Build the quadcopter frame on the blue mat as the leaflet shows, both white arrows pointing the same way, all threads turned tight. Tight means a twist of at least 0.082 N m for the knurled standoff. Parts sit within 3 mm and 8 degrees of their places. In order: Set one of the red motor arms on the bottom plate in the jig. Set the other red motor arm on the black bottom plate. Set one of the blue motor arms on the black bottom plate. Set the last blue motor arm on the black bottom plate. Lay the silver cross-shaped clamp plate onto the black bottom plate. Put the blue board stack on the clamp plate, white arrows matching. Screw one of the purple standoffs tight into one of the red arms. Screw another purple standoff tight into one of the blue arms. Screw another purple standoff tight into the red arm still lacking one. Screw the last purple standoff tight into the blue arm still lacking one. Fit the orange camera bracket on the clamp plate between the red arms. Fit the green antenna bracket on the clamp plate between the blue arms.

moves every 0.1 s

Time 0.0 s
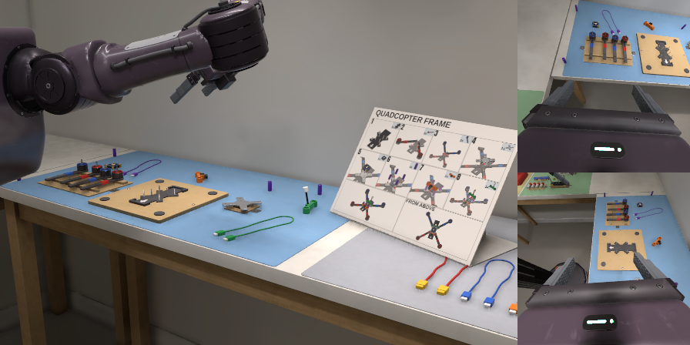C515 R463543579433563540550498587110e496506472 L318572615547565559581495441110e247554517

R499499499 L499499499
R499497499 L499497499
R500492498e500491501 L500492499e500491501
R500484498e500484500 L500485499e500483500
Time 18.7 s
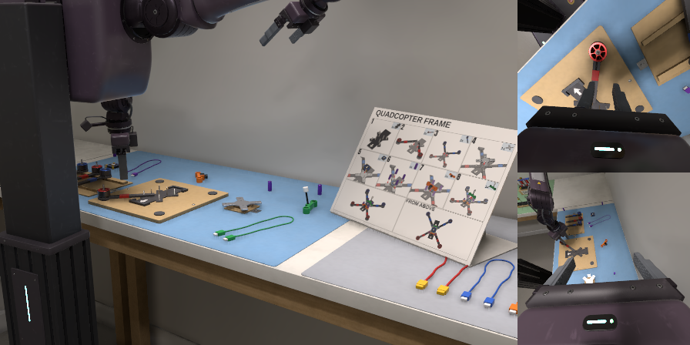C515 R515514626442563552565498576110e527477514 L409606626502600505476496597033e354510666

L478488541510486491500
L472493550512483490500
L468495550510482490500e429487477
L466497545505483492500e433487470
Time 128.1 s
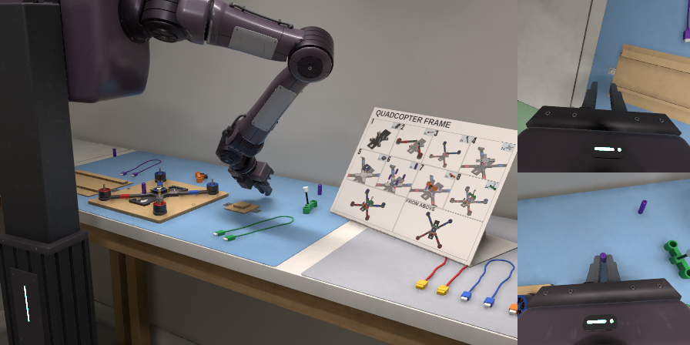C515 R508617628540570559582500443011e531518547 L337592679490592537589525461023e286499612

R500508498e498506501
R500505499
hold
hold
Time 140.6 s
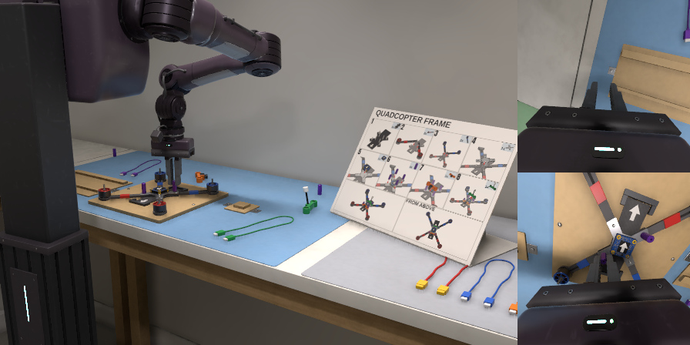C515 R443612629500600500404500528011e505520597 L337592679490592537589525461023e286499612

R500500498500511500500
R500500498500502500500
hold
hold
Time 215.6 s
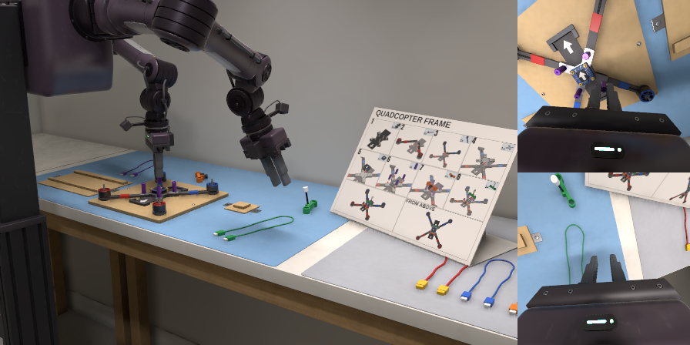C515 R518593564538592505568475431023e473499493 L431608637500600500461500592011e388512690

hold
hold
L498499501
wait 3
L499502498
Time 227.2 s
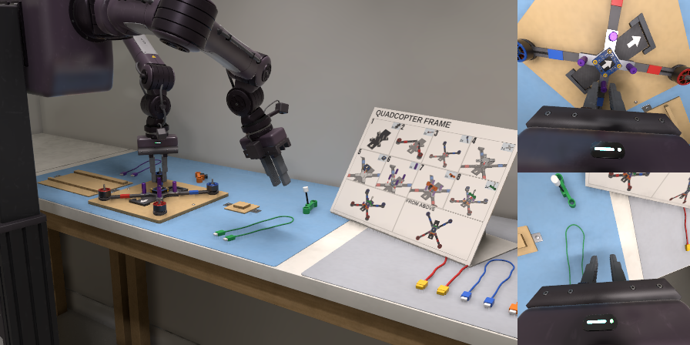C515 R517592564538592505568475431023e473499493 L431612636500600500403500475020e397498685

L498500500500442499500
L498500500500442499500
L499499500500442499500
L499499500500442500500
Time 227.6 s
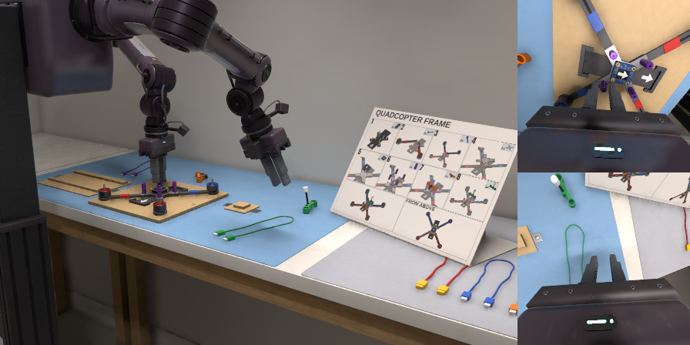C515 R517592564538592505568475431023e473499493 L431612636501600500468500405020e392507689

L498500500500442500500
L499500499501442499500
L499500500501442499500
L498500500500442499500e498504500
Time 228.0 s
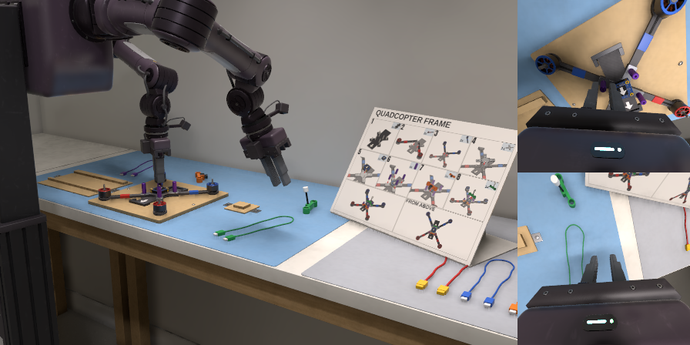C515 R518593564538592505568475431023e473499493 L431612636500600500553500415020e388515689

L498500500500442499500e501500499
L499499500500442500500e503497499
L499499500500442500500
L499499500500442499500e501500499
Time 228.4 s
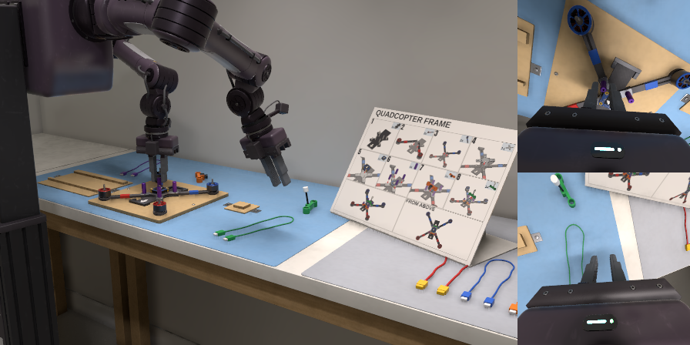C515 R518593564538592505568475431023e473499493 L431612636500600501599500487020e388516689

L498500500500442499500e502497499
L499499501500442499500e502497499
L498500500500442500500e500503499
L498500500500442500500e501501499
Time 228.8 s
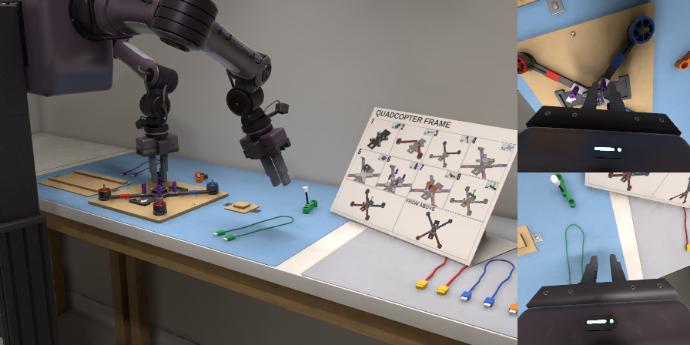C515 R517593564538592505568475431023e473499493 L431612636500600501573499568020e388515689

L498499500500446500481e502499499
L499499500500466499500
L499500500500488499500
L498500500500498500500
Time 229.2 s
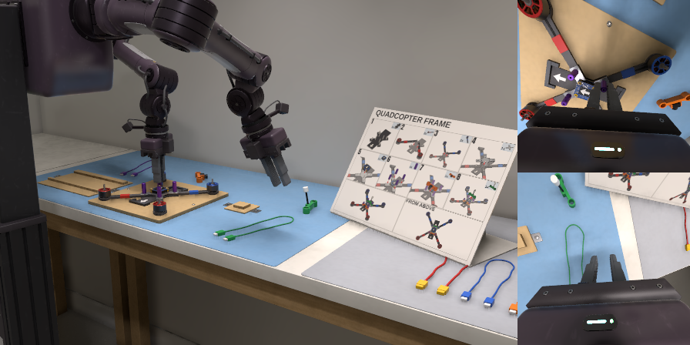C515 R518593564538592505568475431023e473499493 L431612636500600500529499596011e388516689

hold
hold
L498499500500504500500
L499499500500525500500e507489498
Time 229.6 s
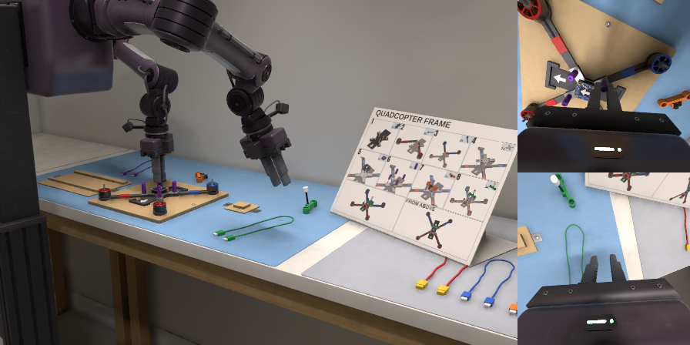C515 R518593564538592505568475431023e473499493 L431612636500600500536500593011e388515689

L499499500500547500500
L499499500500556500500
L499499500500557501500
L499499500500558501500e512482494
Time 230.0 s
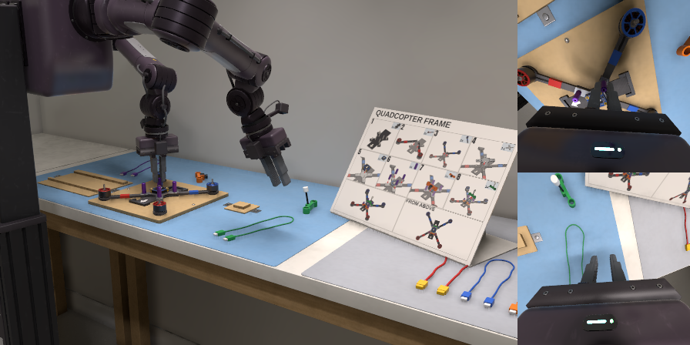C515 R517593564538592505568475431023e473499493 L431612636500600500593500536011e391509689

L500499500500559500500
L500499500500558500500e512481492
L500499499500558500500
L500499499500558500500
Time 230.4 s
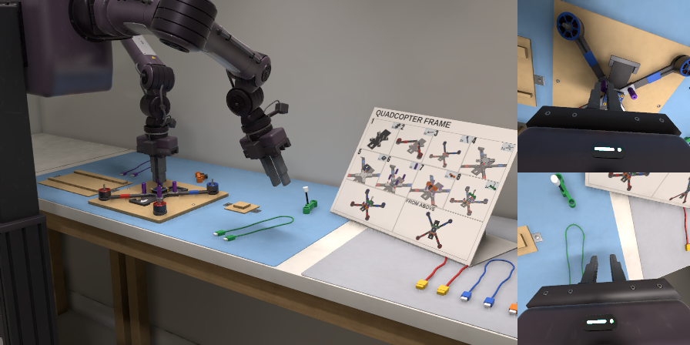C515 R517592564538592505568475431023e473499493 L431612636500600500592500460011e396500686

L500499499500558500500e512480490
L500499499500558500500
L500499499500558500500e506489494
L500499499500558500500e502499498
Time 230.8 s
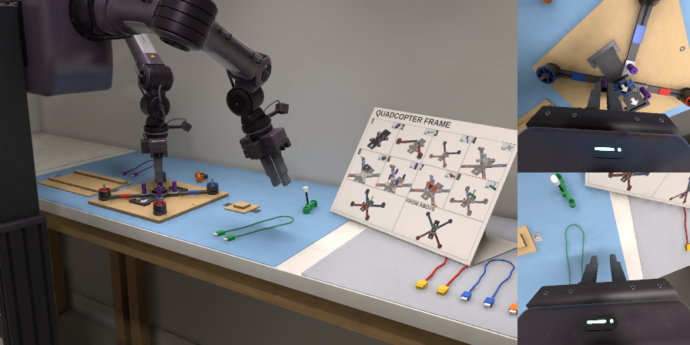C515 R517592564538592505568475431023e473499493 L431612636500600500516500401011e400493683

L500499499500558500500e502499498
L499499499500558500500e501499499
L499499499500558500500e501501499
L499499499500558501500e501499499
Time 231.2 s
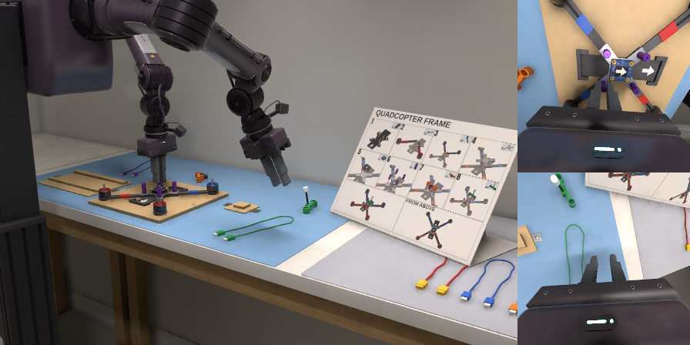C515 R518593564538592505568475431023e473499493 L431612636500600500434500425011e400493683

L499499499500558501500e502498498
L499499499500558500500e501501499
L499499499500558500500e501501499
L499499499500558500500e501500499
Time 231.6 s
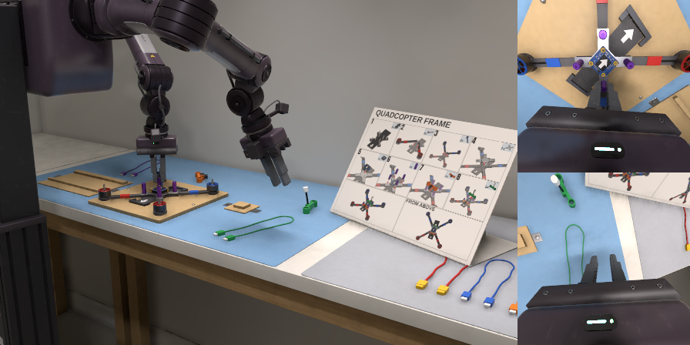C515 R517592564538592505568475431023e473499493 L431612636500600500400500503011e400492682

L499499499500558501500
L499499499500558501500
L499499500500554501510
L499499500500534500509
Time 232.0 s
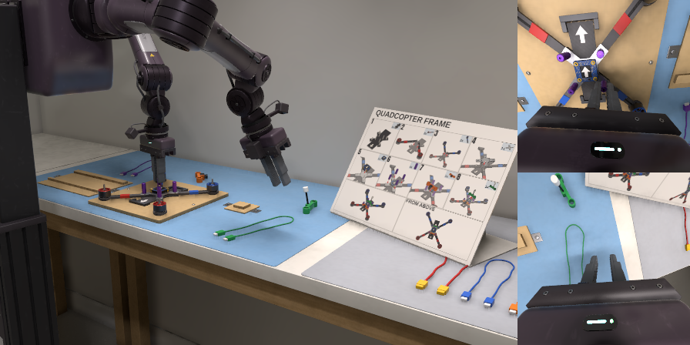C515 R518593564538592505568475431023e473499493 L430612636500600500433500575011e403487678

L499499500500512500500
hold
L499499501501496500500
L499499500500475500500
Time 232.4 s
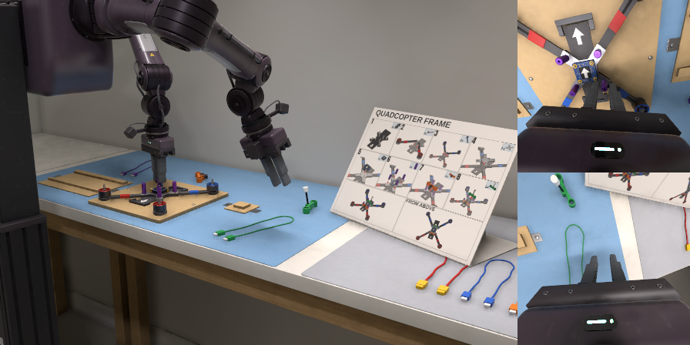C515 R518593564538592505568475431023e473499493 L431612636500600500432500573020e404486677

L498500499500453499500
L498500500500443499500
L498500501500442500500
L498500500500442500500
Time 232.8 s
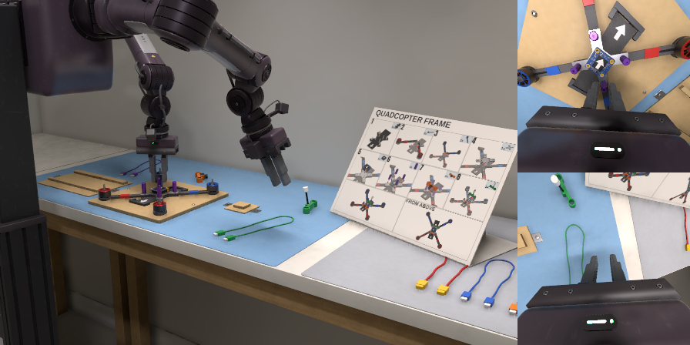C515 R517592564538592505568475431023e473499493 L431612636500600500400500497020e399494683

L498500499500442499500
L499499499500442499500
L499499500500442499500
L499500500500443500500
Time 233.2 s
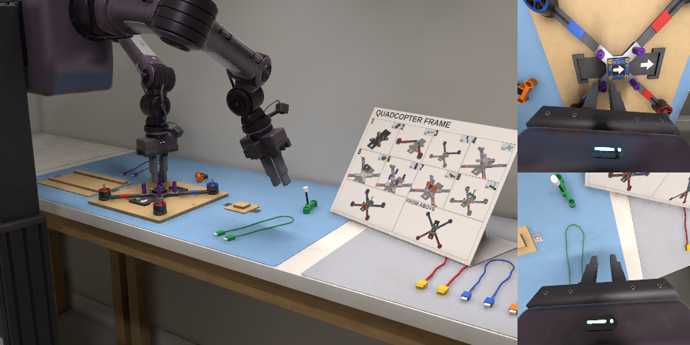C515 R518593564538592505568475431023e473499493 L431612636500600500439500421020e394503687

L498500500500442500500
L498500500501442499500
L499500500501442499500
L499500500500442499500
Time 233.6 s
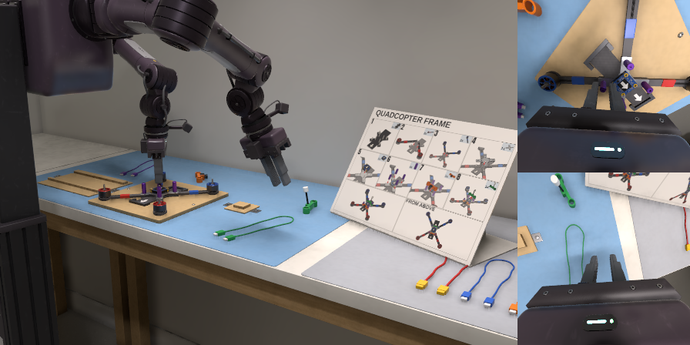C515 R518593564538592505568475431023e473499493 L431612636500600500523500403020e390511689

L499499500500442499500e494513501
L498499500500442500500e498508499
L499499500500442500500e500504499
L499500500500442499500e502498499
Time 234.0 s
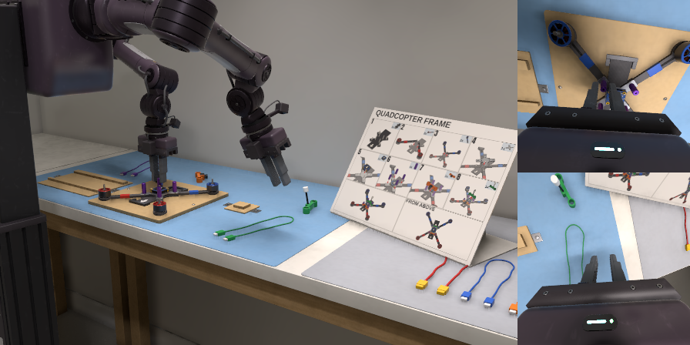C515 R518593564538592505568475431023e473499493 L431612636500600500590500456020e388515689

L499500500500442499500e501500499
L498499500500442500500e501500499
L498500501500442500500e501502498
L499500501501442499500e502499499
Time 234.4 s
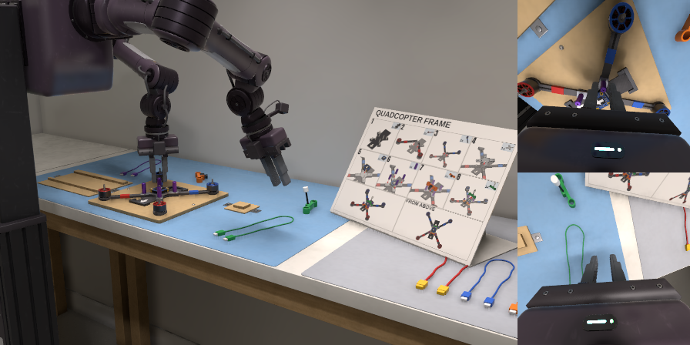C515 R517593564538592505568475431023e473499493 L431612636500600500591500541020e388515689

L498500500501446499481e501502499
L498499500500466500500
hold
L499499500500498500500
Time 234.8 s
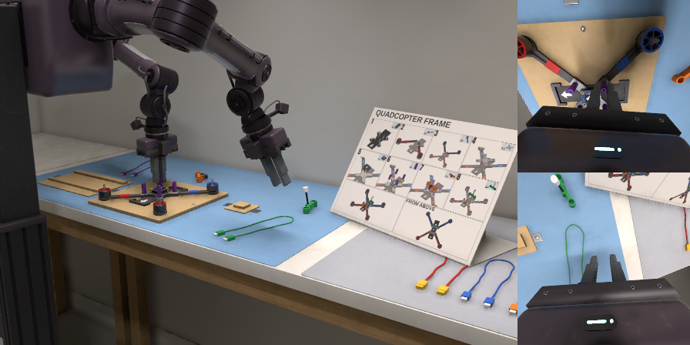C515 R518592564538592505568475431023e473499493 L431612636500600501567500574011e387516689

hold
hold
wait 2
L499499500500525500500
L499499500500549500500e508485499
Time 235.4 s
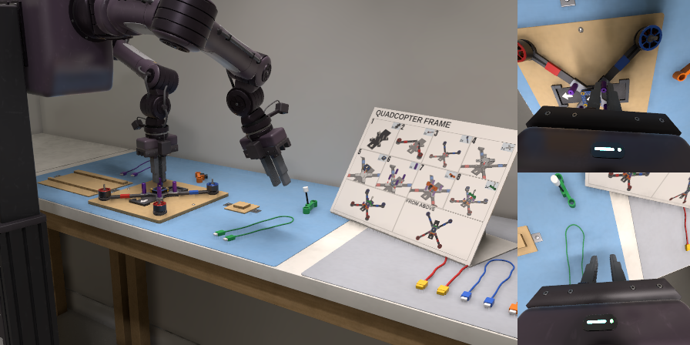C515 R517592564538592505568475431023e473499493 L431612636500600501570500571011e388515689

L499499499500558500500
L500499499500558500500
L500499499500558501500e510481497
L499499499500558501500
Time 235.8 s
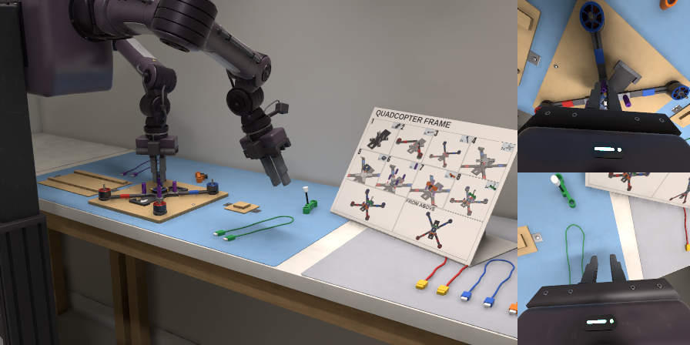C515 R517592564538592505568475431023e473499493 L431612636500600501600500492011e392508688

L499499499500558500500
L499499499500558500500e511480493
L499499499500558501500
L499499499500558501500
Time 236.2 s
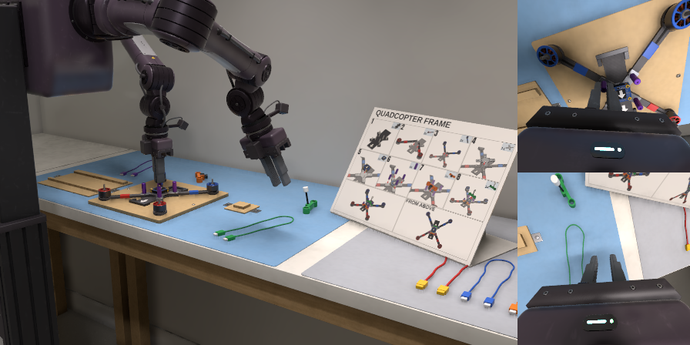C515 R517593564538592505568475431023e473499493 L431612636501600501548500412011e397499686

L499499499500558501500
L499499499500558501500
L499499499500559500500e507489492
Re503498502 L499499499500558500500e501498499
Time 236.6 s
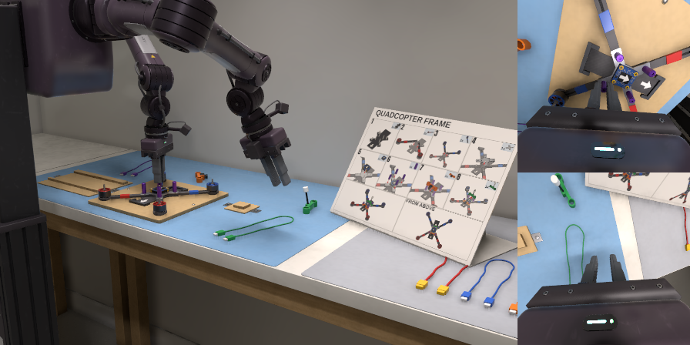C515 R518593564538592505568475431023e473500493 L431612636500600500462500407011e400492682

L499499500500558500500e501501499
L499499500500558501500e502499498
L499499500500558501500e501501499
L499499500500558500500e500502500
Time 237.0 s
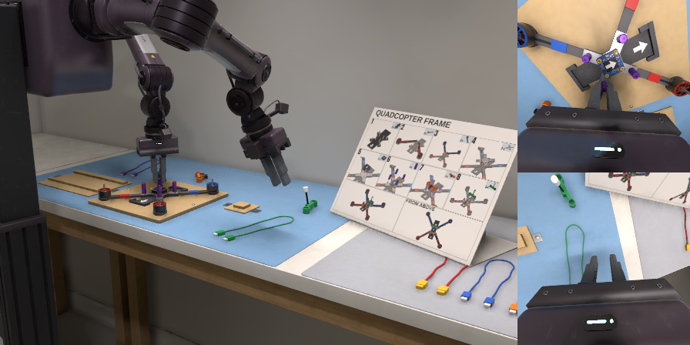C515 R517592564538592505568475431023e473499493 L431612636500600500408500460011e400492682

L499499500500558500500e501498499
L499498500500558501500
L499498500500558501500
L500499500500554501510
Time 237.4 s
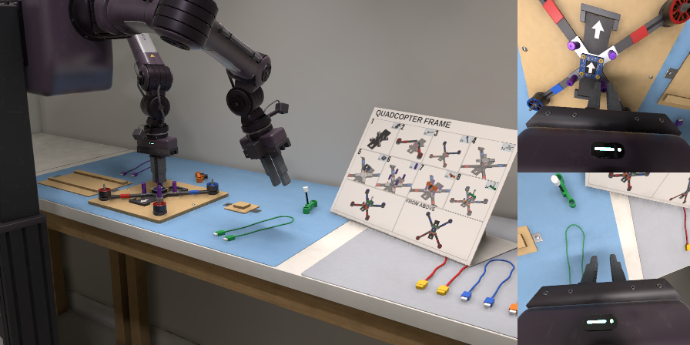C515 R517592564538592505568475431023e474498493 L430612636500600500411500545011e403488679

L500499500500534500509
L500498500500512500500
hold
L498500501500496500500
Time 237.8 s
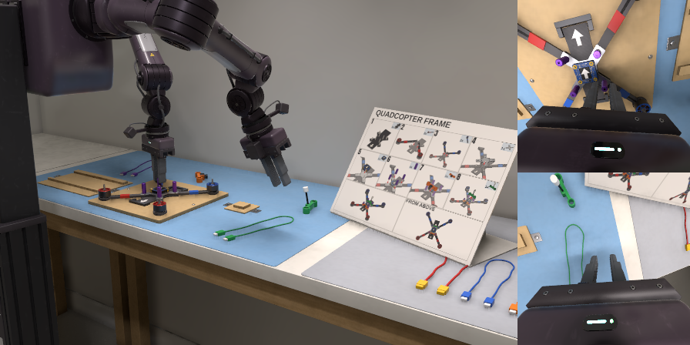C515 R518593564538592505568475431023e474498493 L431612636500600500437500578020e404485677

L498500500500475499500
L498500500500453499500
L497500500500443500500
L498500500500442500500
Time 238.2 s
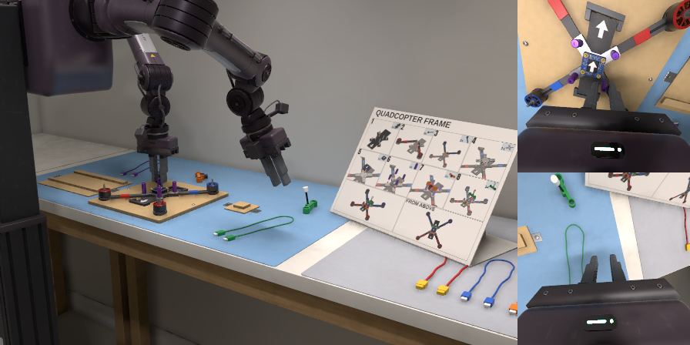C515 R517592564538592505568475431023e474498493 L431612636500600500404500529020e401491682

L499500500500442500500
L499500500500442499500
L498499500501442499500
L498499500501442499500
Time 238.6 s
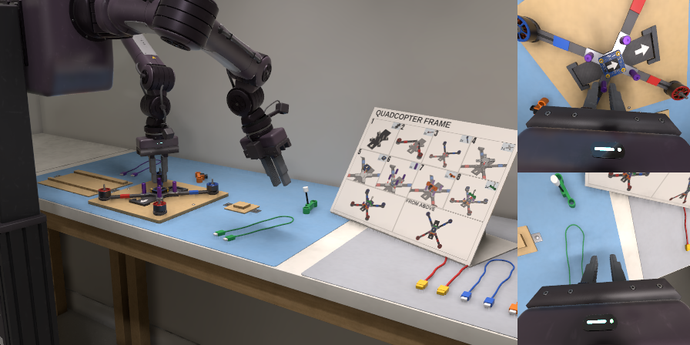C515 R518593564538592505568475431023e473498493 L431612636500600500417500445020e396500686

L499500500500442499500
L499500499500442499500
L498500500500442500500
L498500500500442500500e493516502
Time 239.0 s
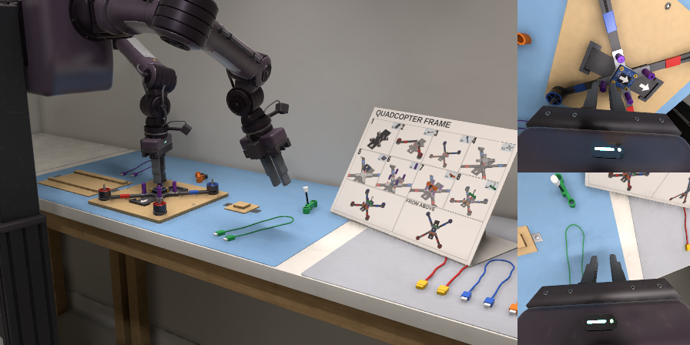C515 R518592564538592505568475431023e473498493 L431612636500600500490500401020e391509689

L499500500500442499500
L499499500500443499500
L499499500500443499500e494513500
L499500500501442499500e500504499
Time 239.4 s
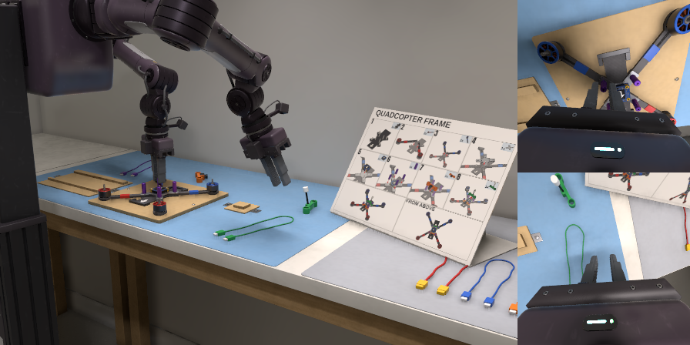C515 R517592564538592505568475431023e473498493 L431612636501600500570500429020e387515689

L498500500501442500500e503498499
L499499500500442500500e502499499
L499499500500442499500e502498499
L498500500500441499500e500501500
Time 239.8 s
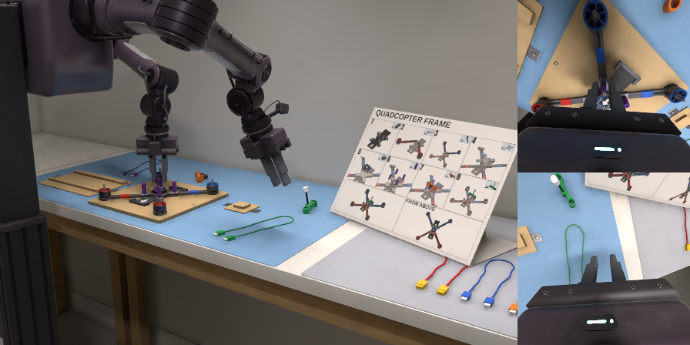C515 R518593564538592505568475431023e473499493 L431612636500600501600500509020e388515689

L498500500500441499500e501500499
L498500500500442500500e500501500
L498499500500442500500e502498499
L498499500500446500481
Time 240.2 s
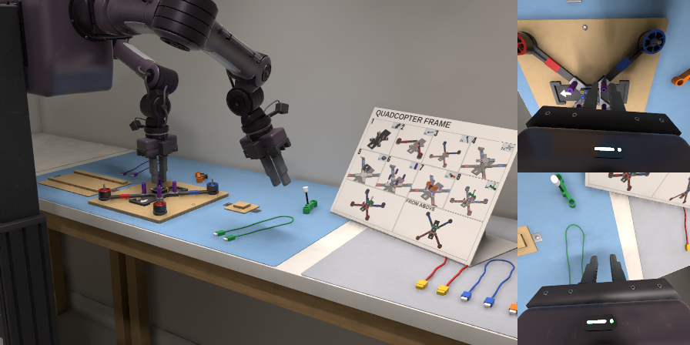C515 R517592564538592505568475431023e473499493 L431612636500600500556500583020e388515689

L499499500500467499500e499502500
L498500500500488499500
L499499500500498500500
hold
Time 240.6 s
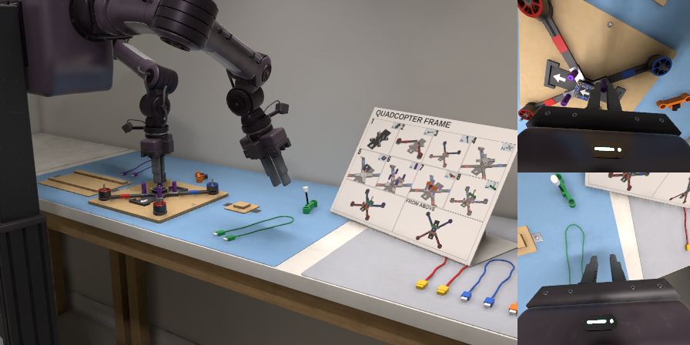C515 R517593564538592505568475431023e473499493 L431612636500600500528500596011e388516689

hold
L499499500500504500500
L499499500500524500500
L499499500500545500500
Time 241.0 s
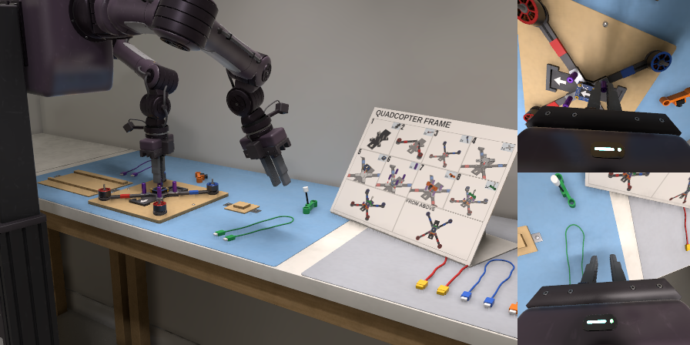C515 R517592564538592505568475431023e473499493 L431612636500600500543500590011e388515689

L499499500500554500500
L500499500500556500500e511482496
L500499500500556500500
L500499499500556500500
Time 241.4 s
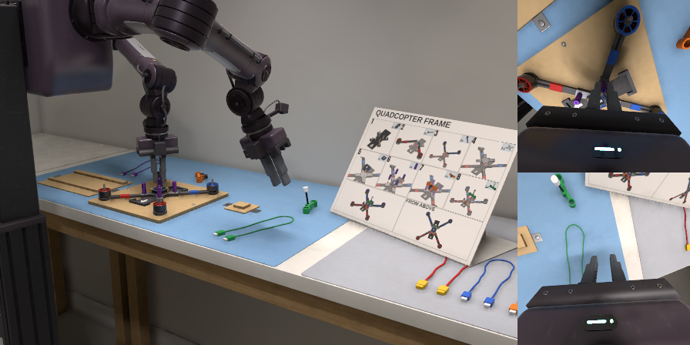C515 R517592564538592505568475431023e473499493 L431612636500600500596500528011e392508688

L500499499500556500500
L500499499500556500500e512480492
L500499499500556500500
L499499499500556500500
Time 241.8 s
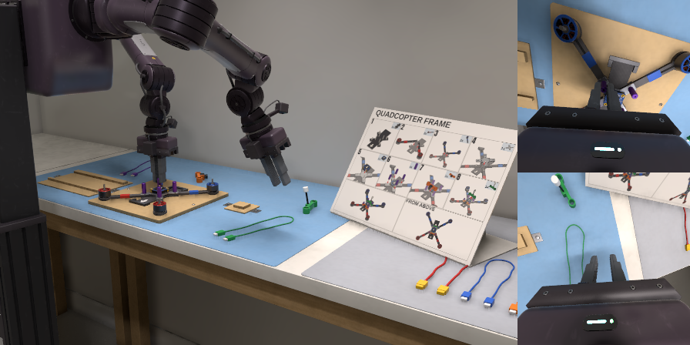C515 R517592564538592505568475431023e473498493 L431612636501600500590500456011e396500686

L499499499500556501500
L499499499500557501500
L499499499500556500500e507491493
L499499499500556500500e502498498
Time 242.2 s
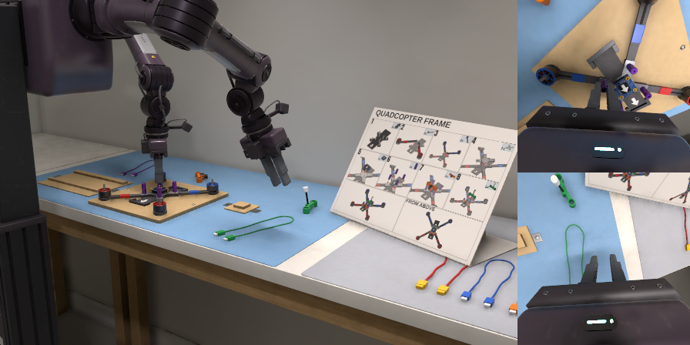C515 R518593564538592505568475431023e473498493 L431612636500600500515500401011e400493683

L499499499500556500500e501498499
L499499499500556500500e502500498
L499499499500556501500e502501498
L499499499500556501500e502501498
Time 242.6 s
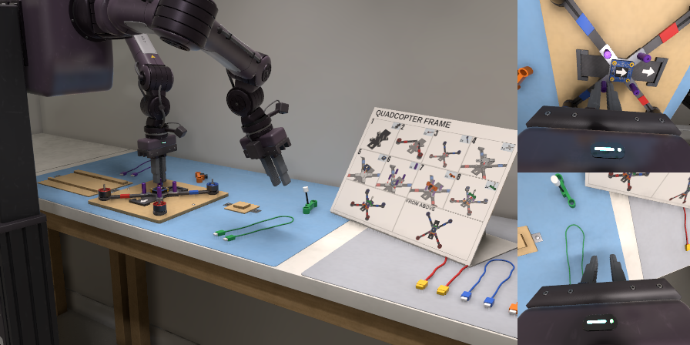C515 R517592564538592505568475431023e473498493 L431613636500600500435500424011e400493683

L499499500500557500500e501500499
L499499500500556500500e501500499
L499499500500556500500e503497496
L499499500500557500500
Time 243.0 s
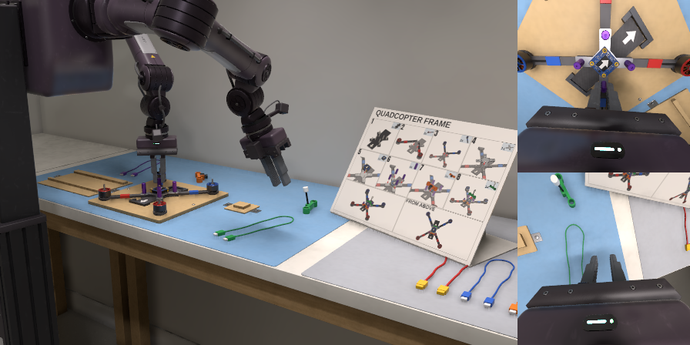C515 R517593564538592505568475431023e473499493 L431613636500600500400500499011e401492682

L499498500500557500500
L500498500500552500500
L500499500500533500500
L500499500500512500500
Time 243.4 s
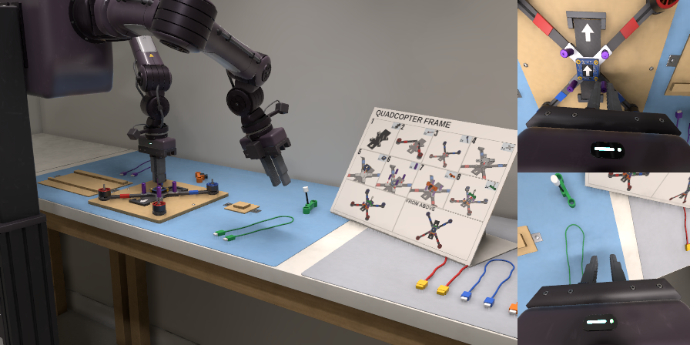C515 R517592564538592505568475431023e473499493 L430613636500600500423500564011e404486677

hold
hold
L500499500500510500500
L500499500500518500500
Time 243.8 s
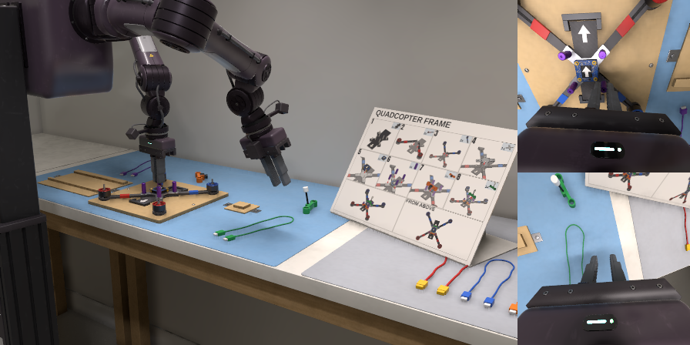C515 R517592564538592505568475431023e473499493 L430613636500600500428500570011e404485676

L500499500500513499500
hold
hold
L500499500500500500512
hold
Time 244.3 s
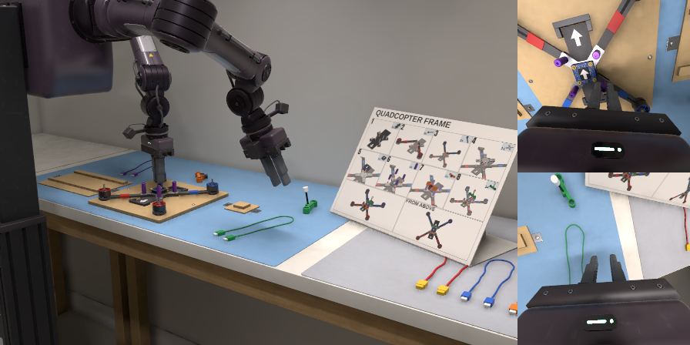C515 R517592564538592505568475431023e473499493 L430613636500600500437500578011e405484675

hold
hold
hold
L498499500500499500500
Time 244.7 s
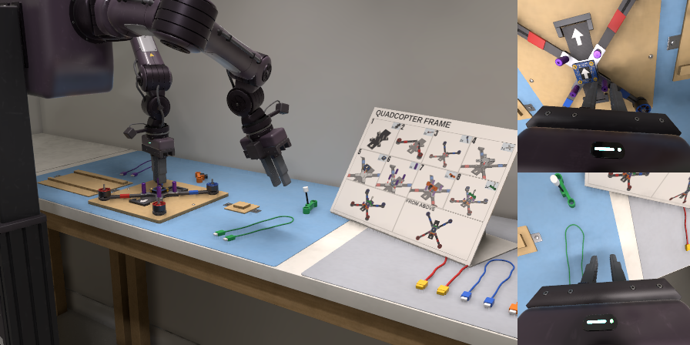C515 R518593564538592505568475431023e473499493 L431612636500600500437500578023e405484675

L498498500
L498491500
L499484500500499500540
L500483502500496498540
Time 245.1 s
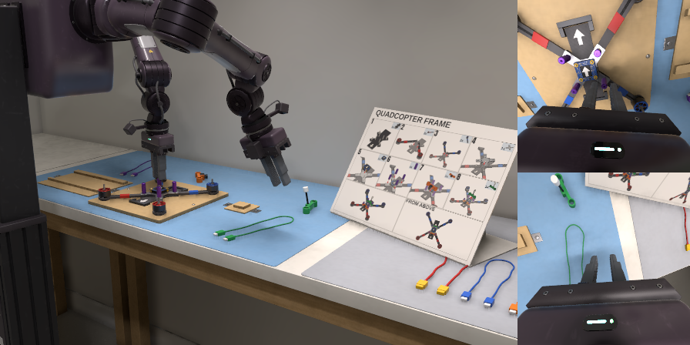C515 R518593564538592505568475431023e473499493 L431609636500600500436500577023e404481676

L502485505501491496540
L506489510501482494540
L510493515500473491540
L513495520499465488540
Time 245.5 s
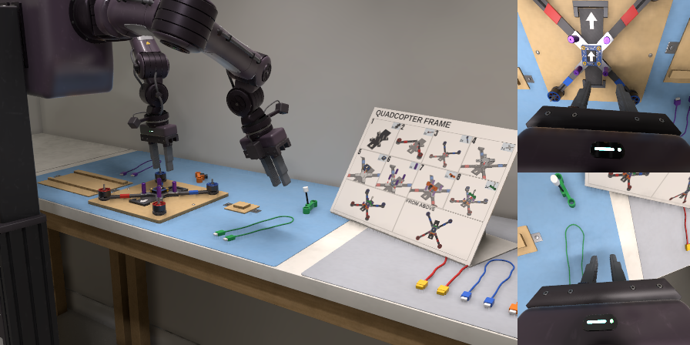C515 R518593564538592505568475431023e473499493 L434604640509600502419506558054e399479681

L515496523497459486540
L516496524495457485527e477517526
L516496524493457485500e471526529
L515497526490455487500e471526525
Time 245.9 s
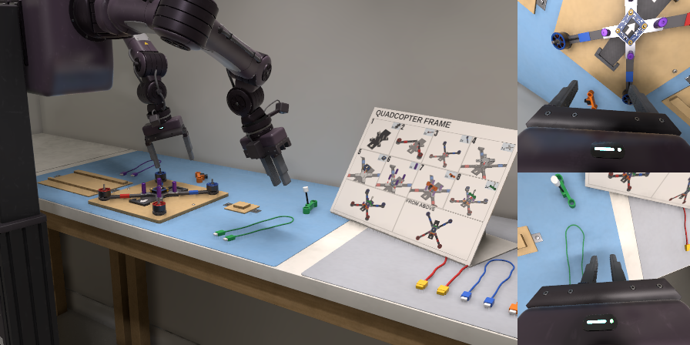C515 R518592564538592505568475431023e474498493 L441602651527596507404527497096e388486692

L515498526488454491500
L515499525486454496500
L513501525485454500500
L511502524486455505500
